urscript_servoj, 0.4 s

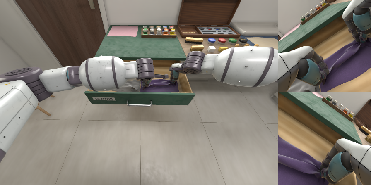R joints 123 55 -106 110 -134 57 -108, 775 -230 705, -2 0 -100, 100 0 -2, 0, tips 21 45 153, 29 61 154, 4 58 153. L joints 105 30 -86 112 36 -86 83, 713 -38 710, -2 0 -100, -100 0 2, 0, tips 22 -66 147, 33 -72 154, 6 -69 151. Torso joints 281. Base. Camera 253 1 1223, 62 1 -79, 2 -100 0
servoj([2.1409, 0.9573, -1.8432, 1.9194, -2.3424, 1.0025, -1.8819]) # right
rq_move(255) # right
set_thumb([0.021, 0.045, 0.153]) # right
set_index([0.029, 0.061, 0.154]) # right
set_middle([0.004, 0.058, 0.153]) # right
servoj([1.8377, 0.5156, -1.4938, 1.9601, 0.6200, -1.5028, 1.4437]) # left
rq_move(255) # left
set_thumb([0.022, -0.066, 0.147]) # left
set_index([0.033, -0.072, 0.154]) # left
set_middle([0.006, -0.069, 0.151]) # left
set_torso([0.281])
set_base([0.000, 0.000, 0.0000])

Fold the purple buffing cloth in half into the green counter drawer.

servoj([2.1371, 0.9572, -1.8434, 1.9182, -2.3468, 1.0007, -1.8801]) # right
set_thumb([0.027, 0.082, 0.136]) # right
set_index([0.028, 0.036, 0.142]) # right
set_middle([0.007, 0.048, 0.147]) # right
servoj([1.8273, 0.5163, -1.4971, 1.9574, 0.6089, -1.4968, 1.4455]) # left
set_thumb([0.026, -0.085, 0.136]) # left
set_index([0.030, -0.050, 0.144]) # left
set_middle([0.006, -0.065, 0.149]) # left
